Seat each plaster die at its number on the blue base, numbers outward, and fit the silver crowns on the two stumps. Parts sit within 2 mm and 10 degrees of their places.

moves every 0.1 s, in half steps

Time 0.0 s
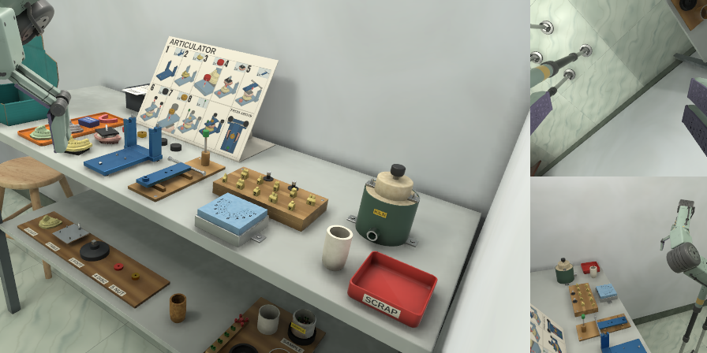C526 R429548358504600508596494526120e396519432

hold
B500498500
B501492500
B502483500
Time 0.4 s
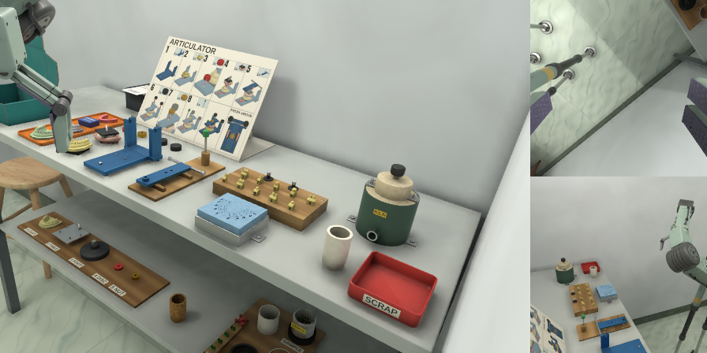C526 R431548358505600508596493526120e397519432

B503474500
B503467500
B504462500
B504460500
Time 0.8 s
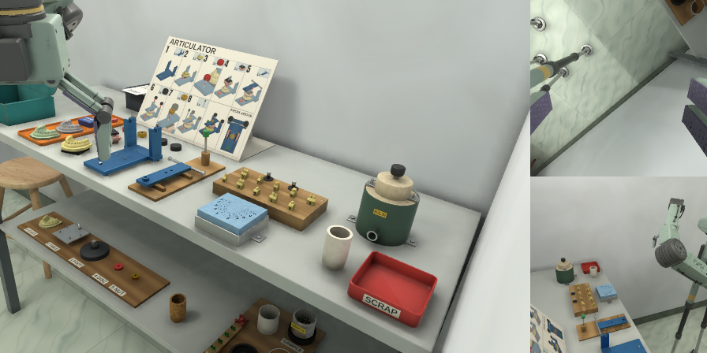C526 R443548356505600508596493526120e410519430

B504460500
B504463501
B503467501
B503472500
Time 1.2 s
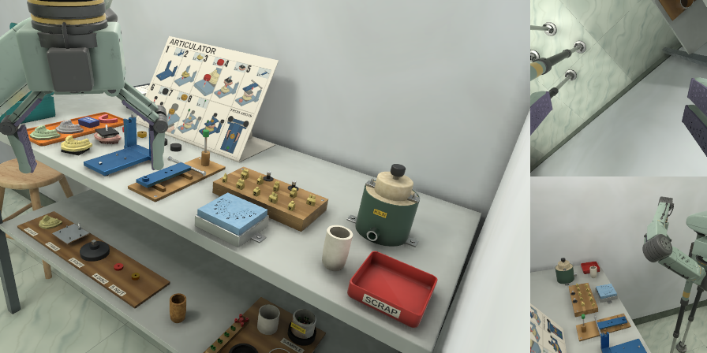C526 R460548353504600508596494526120e425519428

B502480500
B501488500
hold
hold
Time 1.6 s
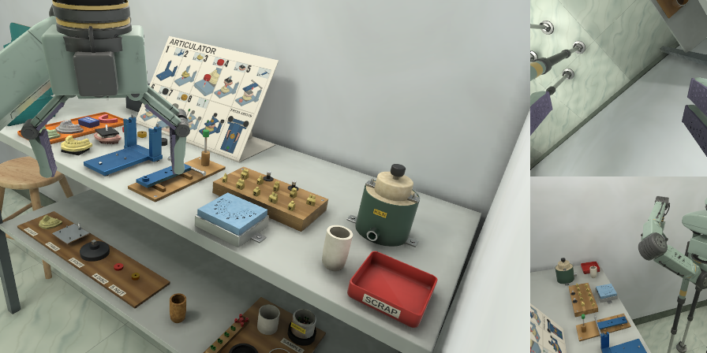C526 R464548352504600508596494526120e431519426

hold
hold
hold
hold
hold
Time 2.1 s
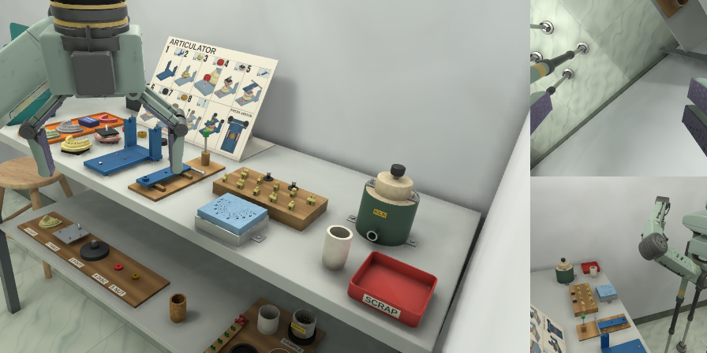C526 R464548352504600508596494526120e431519427

R517502498497494493500
R539504492496488483500
R570502489490480469500
R595498486485474458500e509516506
